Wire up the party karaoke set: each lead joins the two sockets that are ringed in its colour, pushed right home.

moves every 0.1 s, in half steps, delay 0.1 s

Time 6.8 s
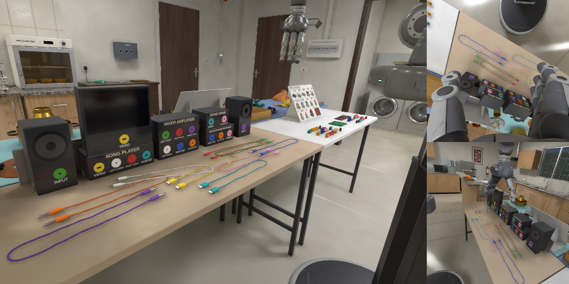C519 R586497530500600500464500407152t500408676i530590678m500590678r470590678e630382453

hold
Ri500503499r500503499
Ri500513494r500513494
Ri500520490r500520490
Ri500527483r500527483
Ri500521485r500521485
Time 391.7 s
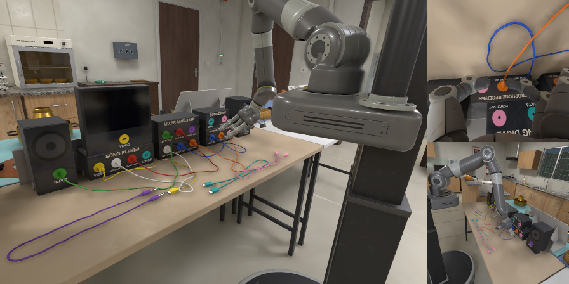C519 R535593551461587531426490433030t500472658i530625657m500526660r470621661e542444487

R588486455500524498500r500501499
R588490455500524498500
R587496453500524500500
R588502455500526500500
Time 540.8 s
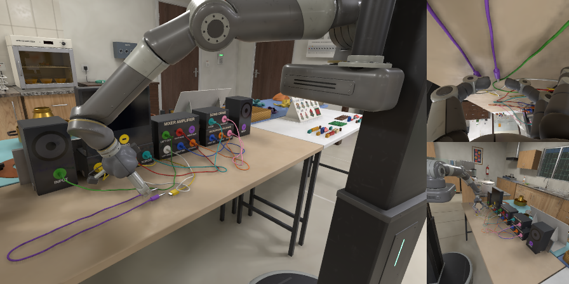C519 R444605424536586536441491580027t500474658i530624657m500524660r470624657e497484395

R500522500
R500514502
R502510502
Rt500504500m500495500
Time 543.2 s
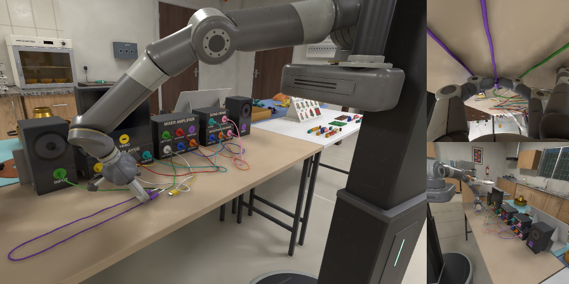C519 R444610423535587536441491580006t500482658i530619661m500511661r470607670e497489396

R504494504r500492504
R504482502
R504470500t500523484i500492506m500464470r500496502
R502460500t500522485i500492505m500465472r500497501
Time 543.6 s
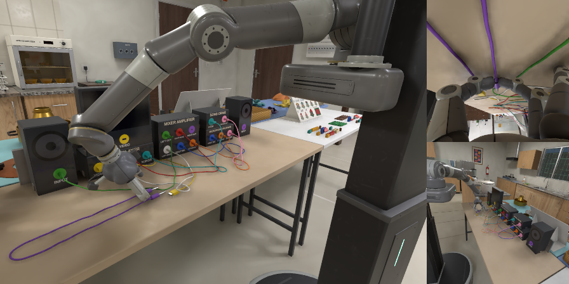C519 R444608424535586536441491580006t500482658i530614666m500511662r470597675e497487395

R500450500t500519488i500492505m500469477r500495502
R500454500t500516490i500492505m500474482r500492503
R502468500t500514493i500492505m500478486r500495502
R502484500t500513493i500492504m500480487r500499500
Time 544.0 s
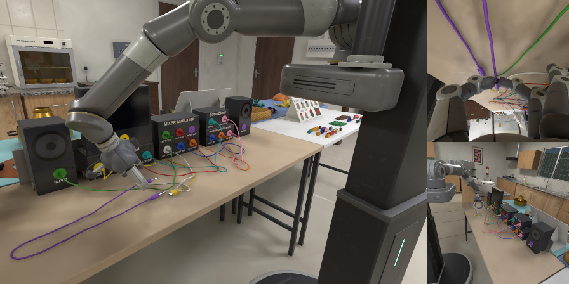C519 R444598424535586536441491580006t500482659i530604672m500511662r470591677e497477394

R500492500i500496502r500503499
Ri500498501r500504499
Ri500498500r500504499
hold
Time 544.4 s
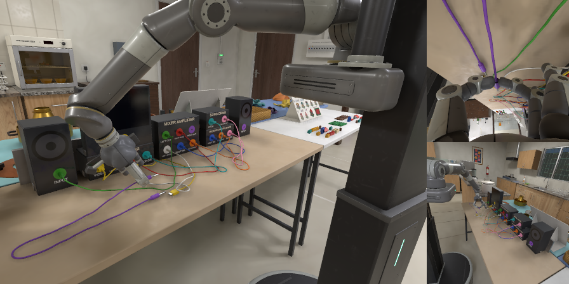C519 R444596424536586536441491580006t500482659i530597676m500511662r470593677e497475393

hold
R502486504i500499501
R504470508500498500500
R513456515496490504500
R521450525493482510500
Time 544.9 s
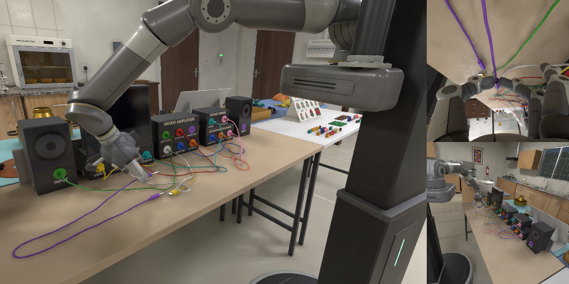C519 R444593424536586536441491580006t500482659i530595676m500511662r470594677e497472393

R528448532489476513500t500515491m500477485r500501499
R534454536487472511500t500517489m500474481
R536462542485470511500t500519487m500471478
R539466546485470511500t500521486m500468475
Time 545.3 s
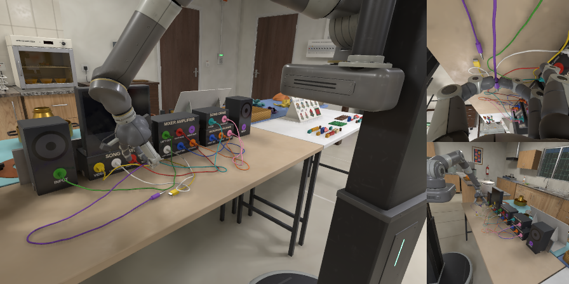C519 R450582431522592534428492569006t500482659i530595677m500511662r470594676e501447394

R541470548486470509500t500523484m500465472
R543472550486470507500t500524483m500464470
R543476554486470507500
R543480558488470505500
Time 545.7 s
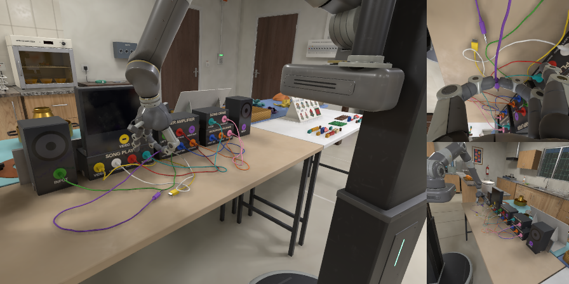C519 R458576441507596527414492551005t500482659i530595677m500511662r470595676e508428406

R545484559490468503500
R545488559490466501500
R546492561494466500500
R546494565496466500500
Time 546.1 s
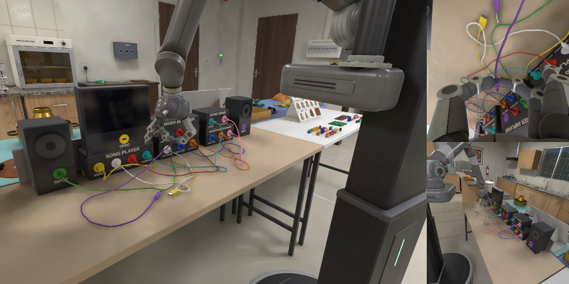C519 R468572454499598520404493528005t500482659i530595677m500511662r470595676e514418423

R546496563498468498500
R546500563502468498500
R542502564506466500500
R542504564508466500500
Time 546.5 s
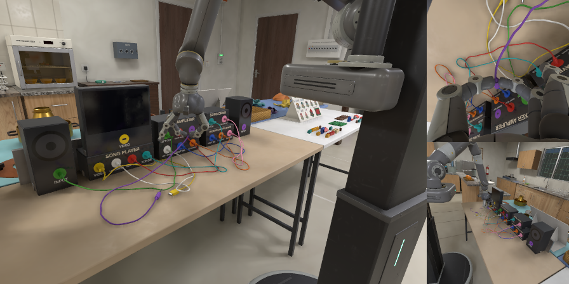C519 R478571469494598518400494502005t500482659i530595677m500511662r470595676e520414436

R540508564510468501500
R538512564512468501500
R536514562514470503500
R532516560514470505500
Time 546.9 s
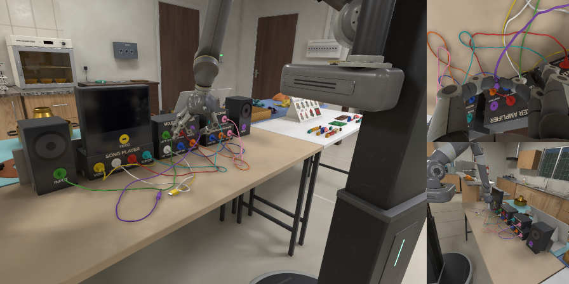C519 R487573483488597523403494475005t500482659i530595677m500511662r470595676e521415442

R529518558516470505500
R526520561518470507500t500523483m500465471r500499501
R519522559519470509500m500465472
R513524559517472509500m500464470
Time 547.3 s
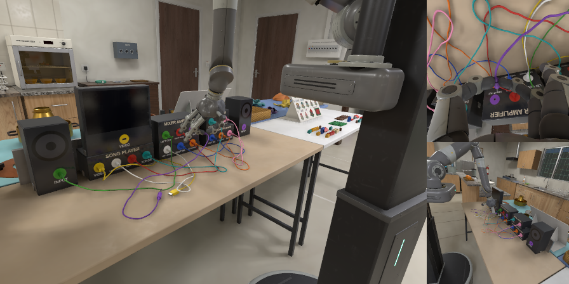C519 R493577497478593530412494452005t500482659i530595677m500511662r470595676e514422438

R505524556515476509500
R495522550510482507500
R488516537506492504500
R487508523504498502500t500522484m500466473
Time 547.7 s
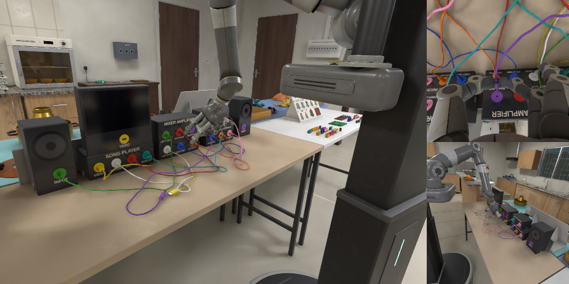C519 R494582509466588533423495436005t500482659i530595677m500511662r470594677e508434440

R487502517
R487500515t500519487i500498501m500470478r500497501
R490500509t500516489i500496502m500475482r500494502
R496500504t500513492i500497501m500480487r500495502
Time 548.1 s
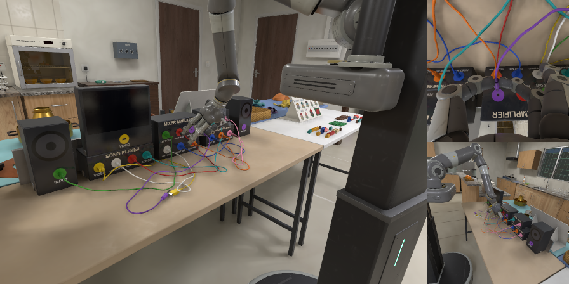C519 R491583513465587535424496435005t500482659i530594677m500511662r470593677e507437442

R498498502i500499500r500499500
Ri500501499r500503499
hold
Ri500502499r500504499
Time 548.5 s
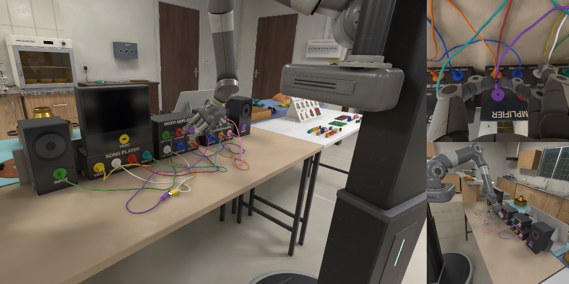C519 R490583514465587535424495435005t500482659i530592678m500511662r470590678e507437443

hold
hold
R496498504498500500500
R492498506
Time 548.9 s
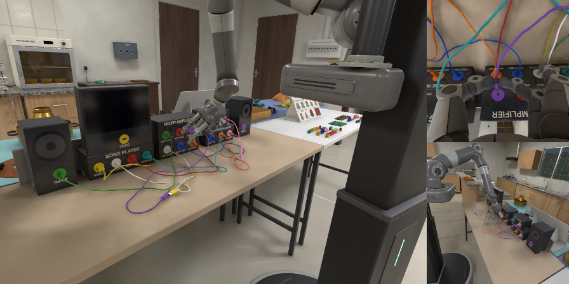C519 R490583514465587535424495435005t500482659i530593677m500511662r470594677e507437443

R489496511496500498500
R487496513
R487496513t500514491i500501499m500478486r500500499
R493498510t500513491m500480487
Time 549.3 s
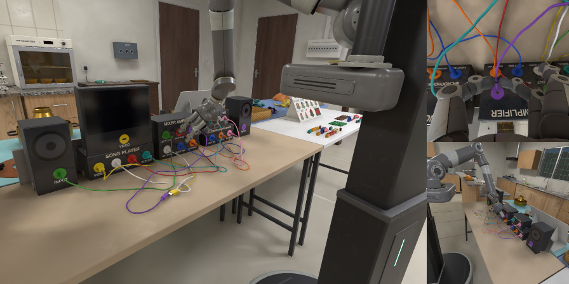C519 R488583516466588533424495436005t500482659i530593677m500511662r470594677e509435446

R492498506
R494500504
R496500506
R494500506
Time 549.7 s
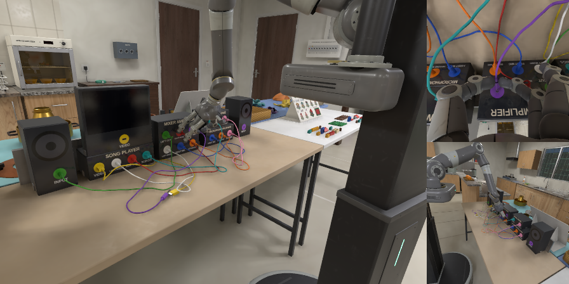C519 R486583518466588533424495435005t500482659i530594676m500511662r470594676e510435448

R494500506
R494500506
R494500508500496500500
R494500508500494500500
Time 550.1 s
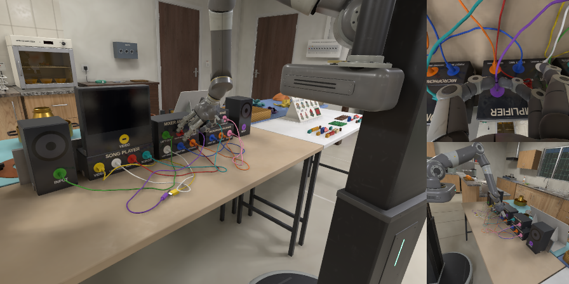C519 R484582519466588533424495435005t500482659i530594676m500511662r470594676e510435449

R492500506500492500500
R490498507500492500500t500515490m500477484
R492498506500494502500t500517489m500474482r500501500
Rt500519487m500471478
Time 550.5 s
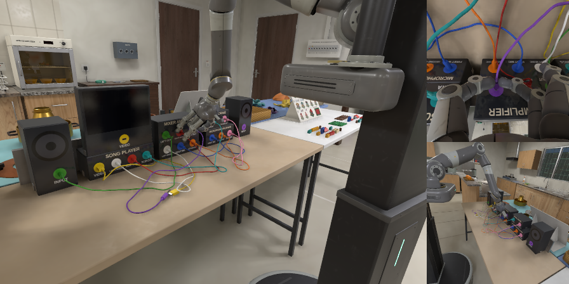C519 R483583520465588531427495431005t500482659i530594676m500511662r470594676e511435451

Rm500471479r500499501
Rt500515490i500498501m500476484r500497502
Rt500512492i500499501m500481488r500498501
R500500500t500504498m500493497r500501500
Rt500499500i500501499m500501500r500502499
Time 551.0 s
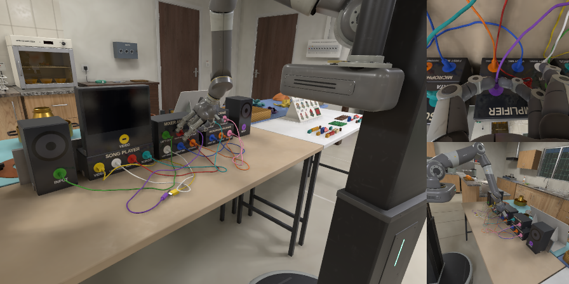C519 R483582521463588530428494431005t500482659i530593677m500511662r470593677e512435452

R500500500498498500500t500498500i500501499m500502500
Rt500496500m500504500
R502504498498494504500t500495500m500505500
R504508494498488508500i500513493m500508499r500515492
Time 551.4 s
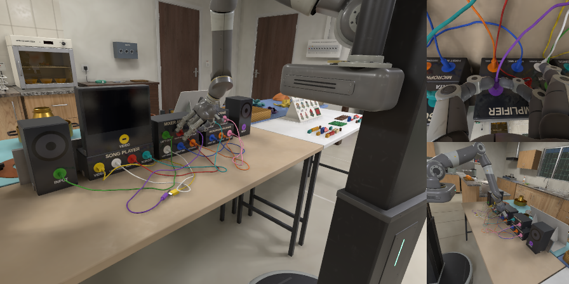C519 R483582521462588529429493430010t500480659i530594676m500514662r470595676e512435453

R506510496498486508500t500499499i500517491m500505498r500520488
R504508498498488506500t500501499i500521488r500520487
R502506500i500514491r500515489
R500502500500498502500i500511492r500510492
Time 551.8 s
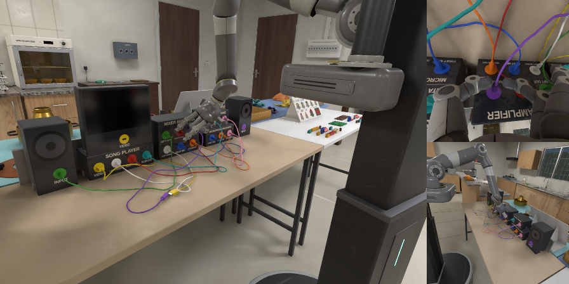C519 R484584520456586524436489424018t500478658i530614665m500519661r470615664e513437456

Ri500509493r500507495
Rt500505500m500495500r500504496
Rr500502498
Rt500505500m500494500
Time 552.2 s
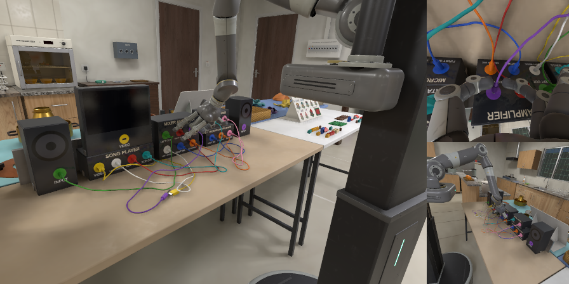C519 R484584520455586524437489423013t500481658i530624657m500517661r470623658e513438457

Rt500504500m500494500
Rt500501500m500494500
Rt500498500m500494500
Rt500503498m500494497r500499501
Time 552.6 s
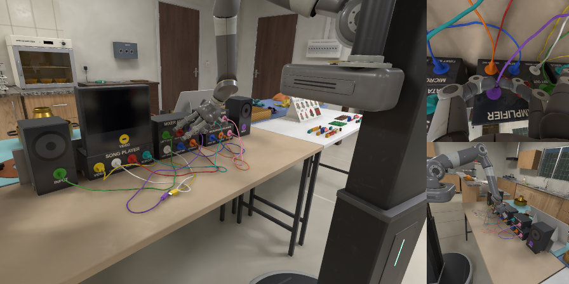C519 R484584520455586524437489423004t500484658i530625657m500511661r470624657e513438457

Rt500512493i500496503m500483488r500496503
Rt500519488i500493506m500474480r500494505
Rt500520488i500493506m500472478r500492506
Rt500521487i500492506m500470476r500492506
